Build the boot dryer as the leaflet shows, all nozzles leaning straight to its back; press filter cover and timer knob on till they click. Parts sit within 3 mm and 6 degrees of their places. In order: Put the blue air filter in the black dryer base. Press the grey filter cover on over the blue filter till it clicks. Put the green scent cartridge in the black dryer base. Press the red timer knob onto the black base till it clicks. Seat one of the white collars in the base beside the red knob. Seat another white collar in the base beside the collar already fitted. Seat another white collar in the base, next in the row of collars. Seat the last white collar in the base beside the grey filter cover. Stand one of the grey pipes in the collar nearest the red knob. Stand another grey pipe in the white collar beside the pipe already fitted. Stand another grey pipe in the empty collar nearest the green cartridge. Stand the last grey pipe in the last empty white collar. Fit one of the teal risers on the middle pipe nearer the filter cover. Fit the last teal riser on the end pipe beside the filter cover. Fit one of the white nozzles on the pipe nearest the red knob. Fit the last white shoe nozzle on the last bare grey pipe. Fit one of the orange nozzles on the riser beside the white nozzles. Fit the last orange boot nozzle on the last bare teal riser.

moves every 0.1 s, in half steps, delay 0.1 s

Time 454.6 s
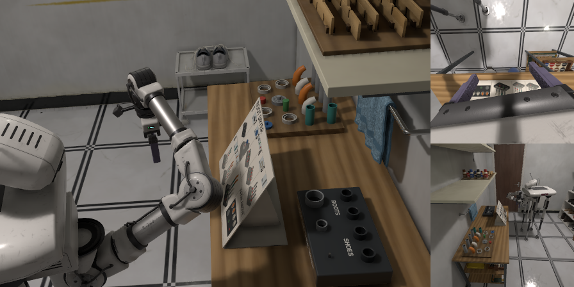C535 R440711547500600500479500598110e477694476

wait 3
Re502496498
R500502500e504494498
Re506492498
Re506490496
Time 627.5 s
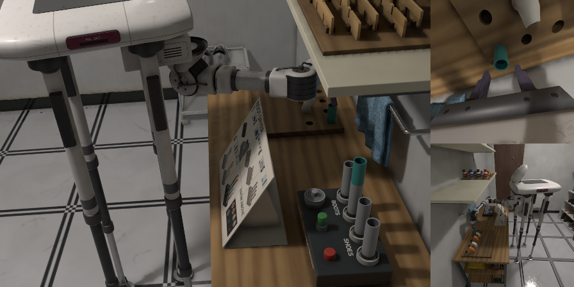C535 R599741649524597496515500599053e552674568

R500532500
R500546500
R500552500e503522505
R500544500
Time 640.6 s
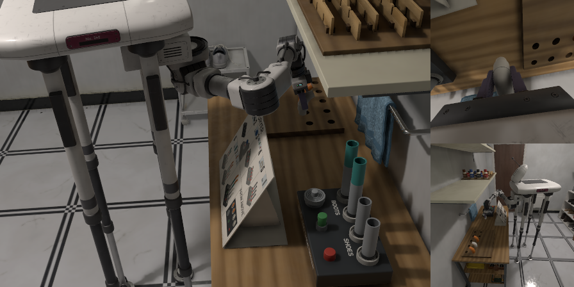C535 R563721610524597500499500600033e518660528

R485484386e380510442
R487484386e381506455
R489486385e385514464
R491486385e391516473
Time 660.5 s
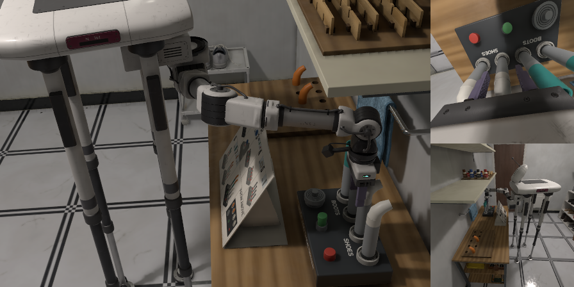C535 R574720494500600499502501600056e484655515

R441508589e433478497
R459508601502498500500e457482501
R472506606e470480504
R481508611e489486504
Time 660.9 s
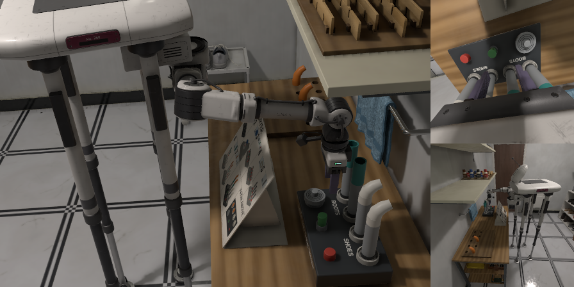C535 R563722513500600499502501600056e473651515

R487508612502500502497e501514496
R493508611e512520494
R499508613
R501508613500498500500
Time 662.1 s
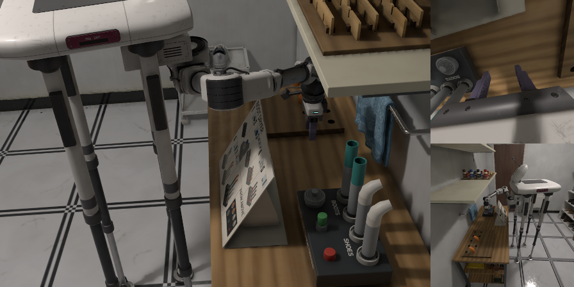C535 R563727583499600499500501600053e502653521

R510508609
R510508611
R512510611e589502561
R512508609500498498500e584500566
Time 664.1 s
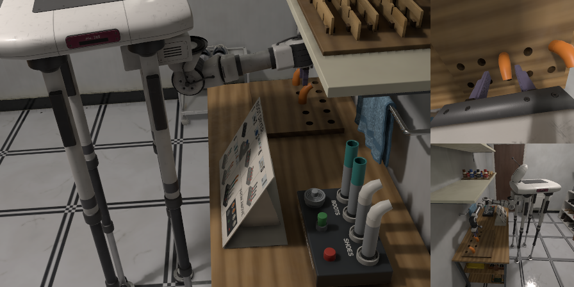C535 R575739688500600500499500600053e557665601

hold
hold
hold
hold
R498514498
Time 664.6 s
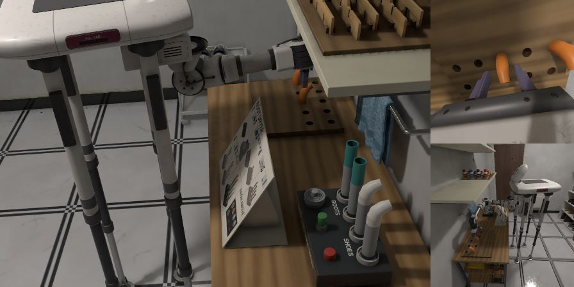C535 R576742689500600500499500600053e558666602

R498532498
R500550500
R502560500e502524509
R498564500e502530509
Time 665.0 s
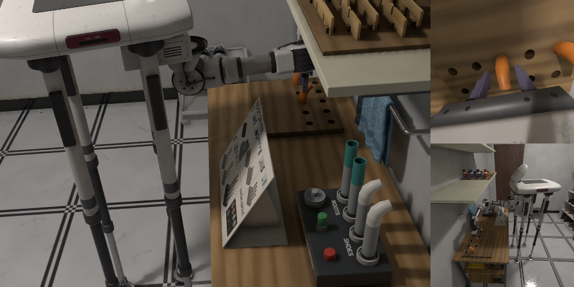C535 R576749689500600500499500600053e558670602

R500556500e502526511
R500542500e501522504
R500528500500498500470
R500514500
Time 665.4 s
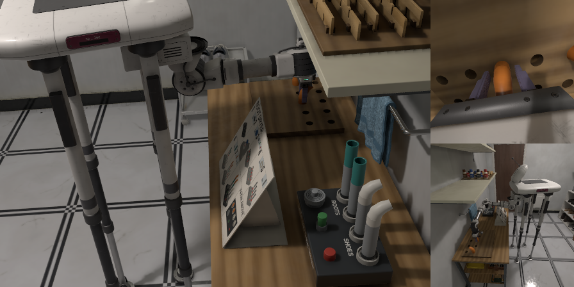C535 R576760689500600500498500600053e558676604

R500508500
hold
hold
hold
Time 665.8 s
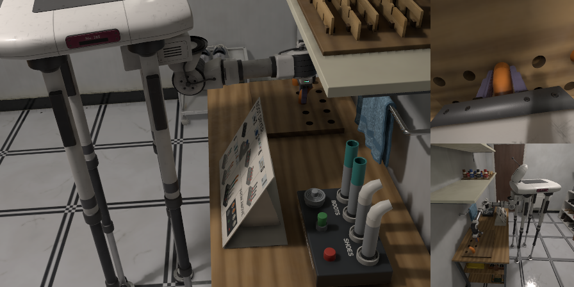C535 R576761689500600500498500600034e558676604

hold
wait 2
R500476500
R500448500
R500418500e497454493
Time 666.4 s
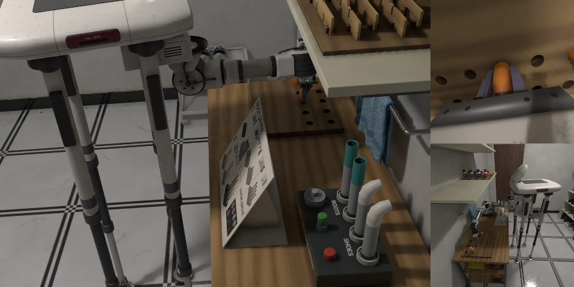C535 R576758689500600500498500600033e558676604

R500402500e495446493
R500392500e494444492
R500388498e492444492
R500386498e489442493
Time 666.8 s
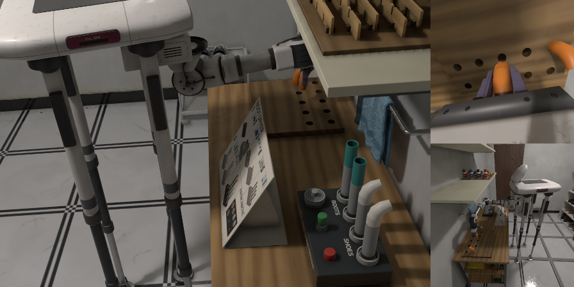C535 R576737689500600500498500600033e557665602

R501386494e488444491
R501392478e486448478
R503400460e484450462
R505416433
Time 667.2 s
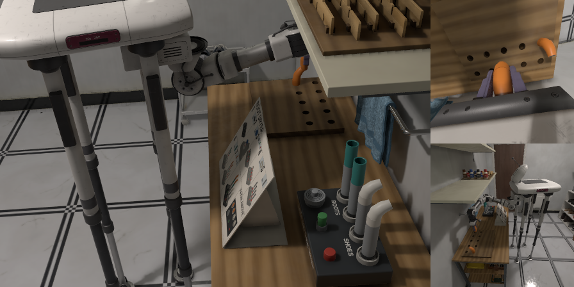C535 R576714686500600500498500600033e555654599

R505434415e485482421
R504460398e488508407
R506476391
R507486385
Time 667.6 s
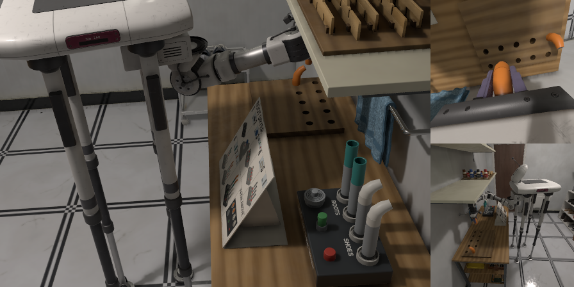C535 R577702667500600500498500600033e552649583

R506490384
R505492386e458498406
R507490387e452496411
R507490387e449502415
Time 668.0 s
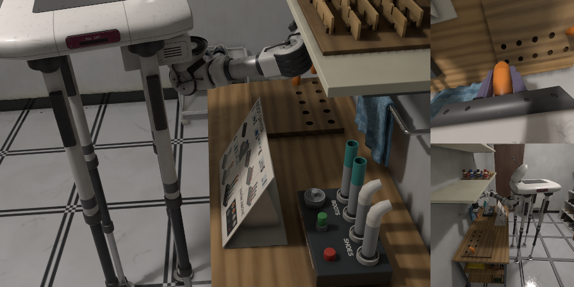C535 R578699640500600500498500600033e542650558

R505490386e449508419
R505490386e445508424
R507488387e440502429
R507490387e434492436
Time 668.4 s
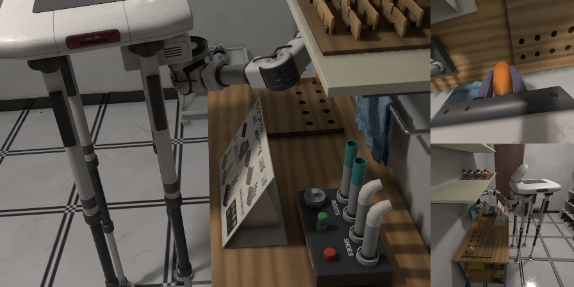C535 R579697620500600500498500600033e534651545

R505490386e433492442
R505490386e438504447
R507488387e443512452
R507490385e444512457
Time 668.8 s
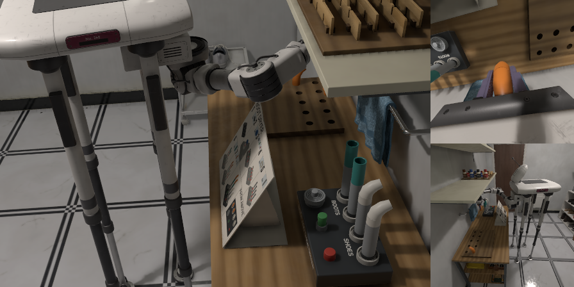C535 R580695596500600500498500600033e520651532

R507490385e447510463
R505490386e450508468
R507488387e453508473
R507488387e458510476
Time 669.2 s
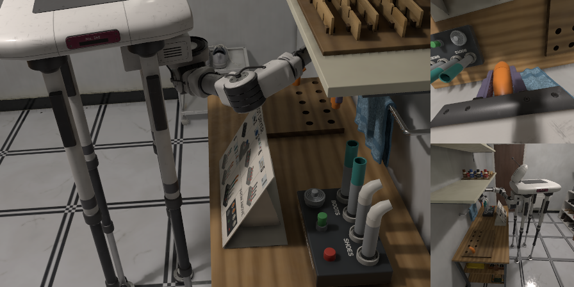C535 R582692569499600500498500600033e506654523

R507490387e463508481
R505490386e466490488
R505490386e467486491
R505488386e477494493
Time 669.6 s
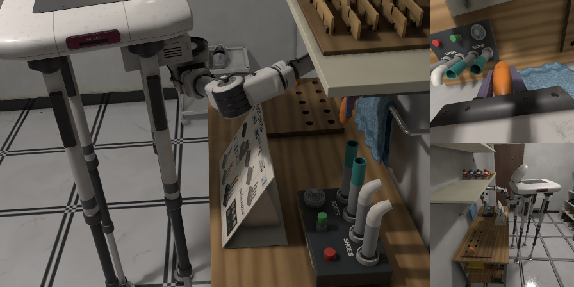C535 R583690545499600500498500600033e499653520

R507492387e485500495
R507494387e493504496
R506496391e500504498
R505508407e502508498
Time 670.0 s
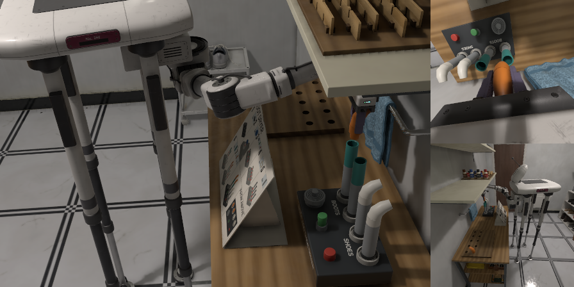C535 R584689521499600501498499600033e497654519

R504518427e502508498
R504526456
R502526480
R501518496
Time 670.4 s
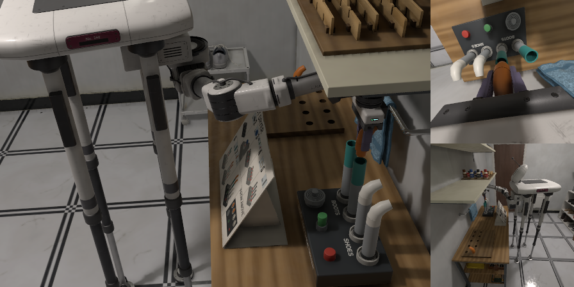C535 R584693511499600500498500600033e497656519

hold
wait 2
R500502502500502500500
R500506502500504500500
R500514502500504500500
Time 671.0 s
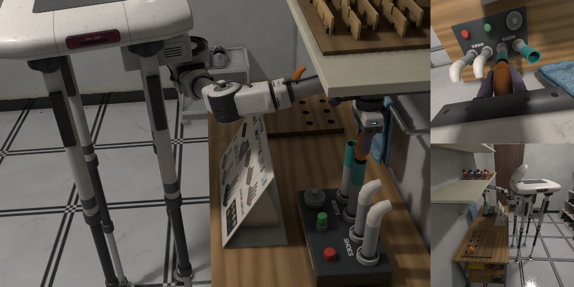C535 R584694511499600500498500600033e497657518

R500518500
R500522500
R500524500
R500524500
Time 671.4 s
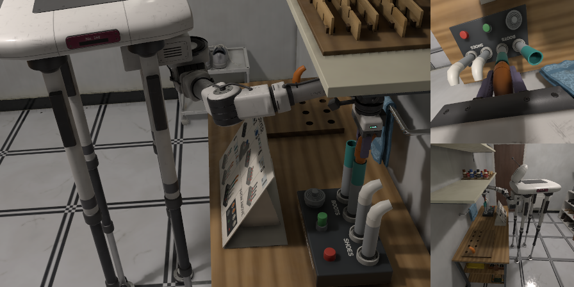C535 R584698511499600500500500600033e497659518

R500522500
R500514500
R500506500
hold
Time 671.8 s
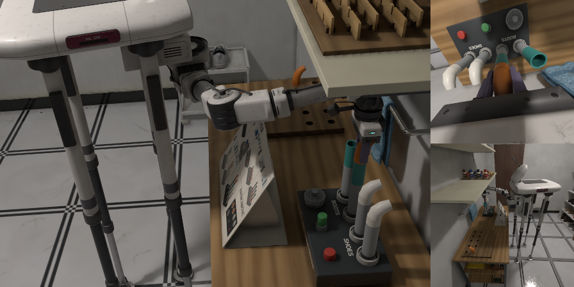C535 R584702511499600500500500600033e496661517

hold
R500502500500500500523
R500500500
hold
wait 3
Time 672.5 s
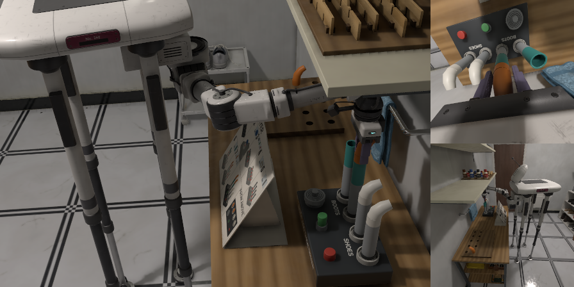C535 R584702511499600500500500600049e496662517

hold
hold
R488488499
R475480503e479484495
R453482516e453486489
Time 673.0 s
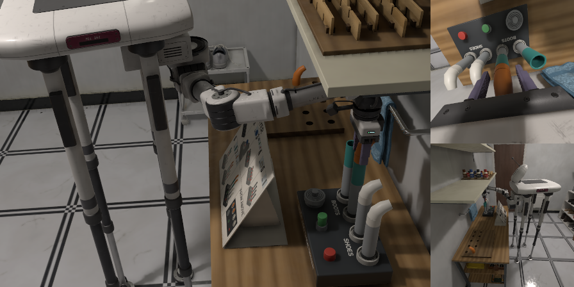C535 R583700511499600500500500600056e496661517

R437492533e436492486
R440502556
R455510580
R474516599e484504496
